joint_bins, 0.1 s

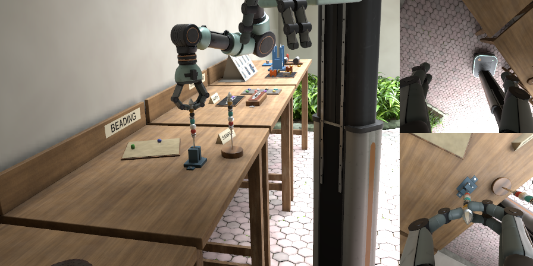R joints -27 21 133 19 -104 -168, 272 -283 187, 0 0 -100, -100 -3 0, 7, tips 0 -13 129, 12 10 129, -12 11 130. L joints -18 137 122 123 -51 117, 412 362 448, 0 0 -100, 0 -100 0, 126, tips 0 75 145, 12 -74 147, -12 -74 147. Torso joints 926. Base. Camera 819 946 501, -41 -87 -28, -90 44 -7

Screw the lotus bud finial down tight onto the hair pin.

129 127 128 128 127 169 0 128 128 128 128 128 128 128 128 128 128 128 128 128 128 128 255 128 128 128 128 128 128 128 128 128 128 128 128 128
